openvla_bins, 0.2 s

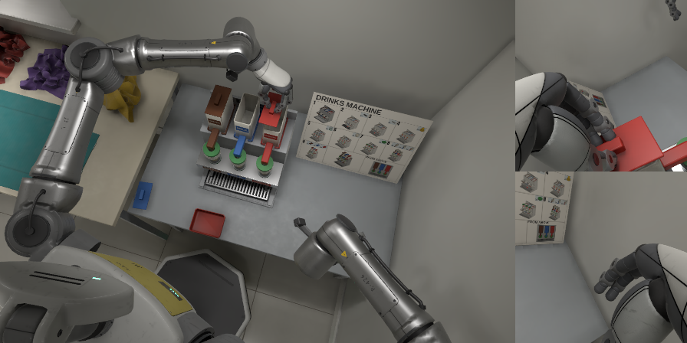R 220 199 915, 0 33 94, 93 -34 12, 66, tips 12 9 134, 26 92 136, 7 92 135, -11 43 71. L 48 -194 968, -4 46 89, -97 -24 8, 9, tips 16 -36 134, 26 -61 136, 7 -62 135, -11 -46 61. Base. Camera 1271, 0 -33 -94

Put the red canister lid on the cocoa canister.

128 128 128 128 128 128 163 128 128 128 128 128 128 128 128 128 128 128 128 133 130 140 128 129 131 0 128 128 128 128 128 128 128 128 128 128 128 128 128 128 128
